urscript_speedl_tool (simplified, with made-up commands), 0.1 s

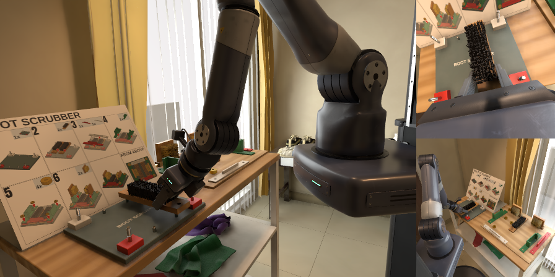R -116 260 574, -57 73 38, 55 0 83, 45. Base. Camera 314, -1 20 98, 100 6 0

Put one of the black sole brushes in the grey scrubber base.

speedl(in_tool([0.000, 0.000, 0.000, 0.02, 0.02, 0.02]), a=5)
rq_move(173)
set_base([0.000, 0.000, 0.00])
